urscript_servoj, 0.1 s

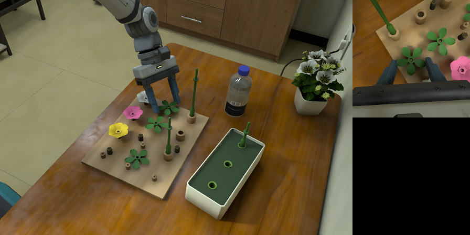R joints -65 63 78 132 -45 121, 436 537 31, 50 -17 -85, -33 -95 0, 59. Torso joints 524. Camera 803 25 631, -38 58 -72, 81 58 4
servoj([-1.1395, 1.1082, 1.3695, 2.3099, -0.7927, 2.1101])
rq_move(119)
set_torso([0.524])

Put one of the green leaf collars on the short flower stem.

servoj([-1.1395, 1.1039, 1.3713, 2.3114, -0.7941, 2.1078])
rq_move(125)
